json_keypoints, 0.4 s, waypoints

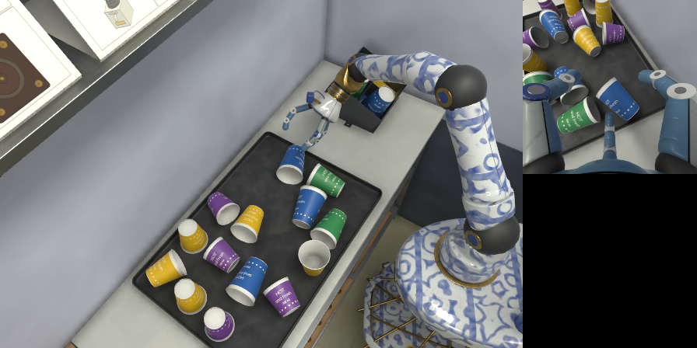R 523 -255 171, 57 53 -63, 31 -85 -43, 93, tips 0 -55 146, 47 27 146, -47 27 146. Base. Camera 439 492 1111, 16 -54 -83, -98 -17 -7
{"arm": {"points": [455.5, -318.7, 246.4, 506.0, -207.4, 194.9, 540.9, -302.9, 146.1], "thumb": [0.0, -54.7, 146.4], "index": [46.7, 26.9, 146.1], "middle": [-47.3, 27.3, 146.3]}, "base": [0.0, 0.0, 0.000]}

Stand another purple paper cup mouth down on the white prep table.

{"arm": {"points": [617.6, -189.3, 255.1, 658.3, -100.6, 165.4, 654.6, -207.3, 129.0], "thumb": [0.0, -54.8, 146.4], "index": [46.0, 26.7, 146.1], "middle": [-47.5, 27.3, 146.3]}}
